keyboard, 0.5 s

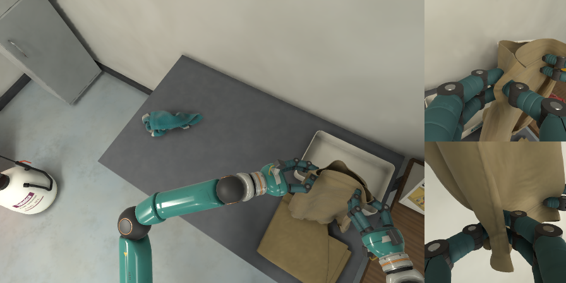R 309 734 140, -17 23 96, -97 -21 -13, 0, tips 0 -10 143, 12 6 146, -12 9 147. L 197 735 211, 94 23 25, 29 -20 -93, 0, tips 0 12 145, 12 2 145, -12 -1 145. Base. Camera 1170, -9 92 39, 99 10 0

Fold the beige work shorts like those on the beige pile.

R> a15 f27 s24 k2 j1 L> a15 f27 s25 k1 j1
